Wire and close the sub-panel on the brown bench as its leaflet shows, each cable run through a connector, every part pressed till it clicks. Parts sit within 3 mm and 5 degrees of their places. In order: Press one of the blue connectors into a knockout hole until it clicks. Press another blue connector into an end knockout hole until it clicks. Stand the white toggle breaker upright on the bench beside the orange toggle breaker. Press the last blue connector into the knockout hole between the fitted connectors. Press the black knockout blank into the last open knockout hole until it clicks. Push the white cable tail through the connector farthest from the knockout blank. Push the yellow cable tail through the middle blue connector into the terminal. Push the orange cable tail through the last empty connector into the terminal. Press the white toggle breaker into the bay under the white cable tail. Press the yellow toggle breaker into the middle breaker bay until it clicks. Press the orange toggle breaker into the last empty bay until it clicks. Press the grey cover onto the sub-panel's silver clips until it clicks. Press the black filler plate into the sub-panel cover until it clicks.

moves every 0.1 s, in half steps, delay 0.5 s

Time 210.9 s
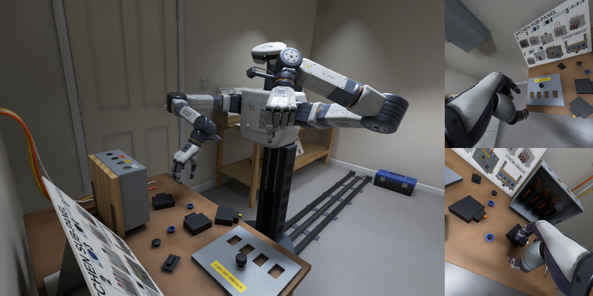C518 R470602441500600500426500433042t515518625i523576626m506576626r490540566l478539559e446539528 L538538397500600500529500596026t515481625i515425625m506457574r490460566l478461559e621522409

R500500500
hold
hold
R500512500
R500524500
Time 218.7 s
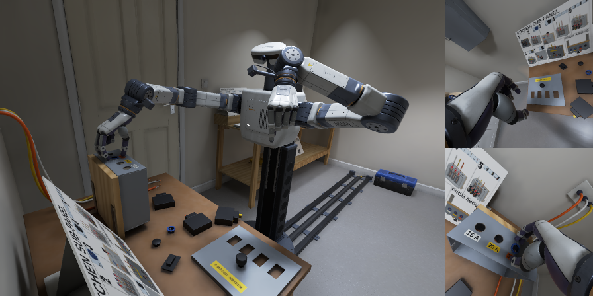C518 R415565417500600500428500431036t515521625i524573625m506571625r490541562l478541557e460527512 L538538396500600500528500596026t515481625i515425625m506457574r490460566l478461559e621522409

Rl501499502
Rt500506500i500493500m500494500
Rt500512500i500488500m500488500l501499501
Rt500512500i500488500m500488500
Rt500506499i499497499m500497499
Rt502518494i498491497m499492496r500500498l500500498
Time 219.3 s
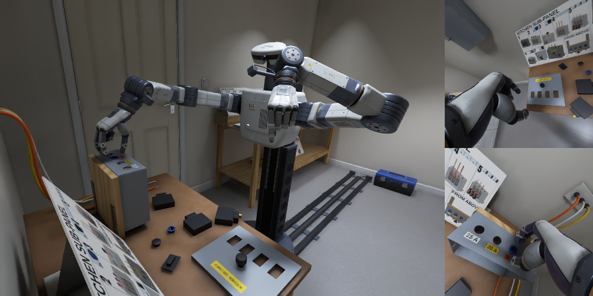C518 R415563416500600500428500431032t515523625i524570625m506571625r490541566l478540559e461526511 L538538396500600500528500596026t515481625i515425625m506457574r490460566l478461559e621522409

Rt500504498i500497499m500497499r500499500l500500499
Rt501513495i499491498m500492497r500500499l500500498
Rt503520490i498488495m500489495r500500497l500500497
Rt503523488i497487494m499489494l501500497
Rt500491503i501503501m500505503r500500502l500500502
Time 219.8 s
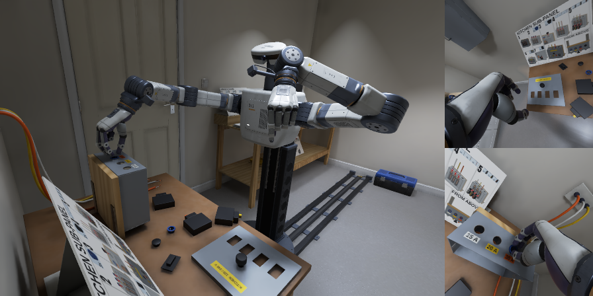C518 R415563416500600500428500431005t515538623i523557625m506559624r490541565l479539559e461526511 L538538396500600500528500596026t515481625i515425625m506457574r490460566l478461559e621522409

Rt499492503m500504503r500500502l500500502
Rt499490504i502504502m500505503r500500502l500500503
Rr500500502
Rt500498501i500501500
Rm501500500
